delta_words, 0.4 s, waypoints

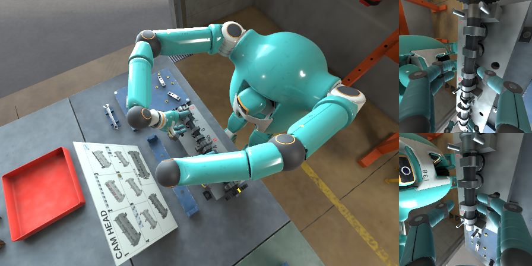R -58 655 338, 54 78 31, -65 63 -43, 42, tips 0 -30 145, 12 29 147, -12 29 147. L 43 654 173, 54 78 32, -65 63 -43, 42, tips 0 31 145, 12 -29 146, -12 -29 147. Base. Camera 822, -1 91 41, 100 1 0

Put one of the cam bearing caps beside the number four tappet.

R up 8 near 1 cw 1 open 11t500492500i500508500m500508500 L right 1 up 7 near 1 tipnear 1 open 1t500499500i500500500m500500500
